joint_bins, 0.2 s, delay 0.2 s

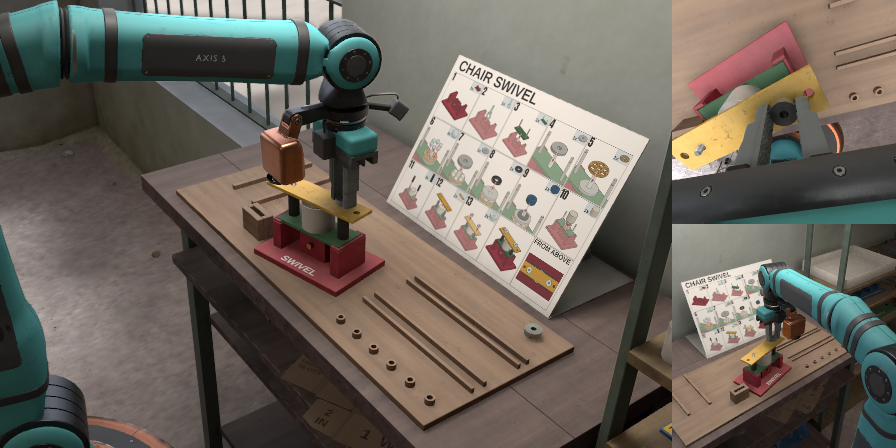R joints 23 -9 107 0 81 168, 523 -196 154, 0 0 -100, -18 -98 0, 23. Camera -212 -989 757, 57 63 -52, 74 -67 0

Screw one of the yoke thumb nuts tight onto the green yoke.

128 128 128 128 128 128 89
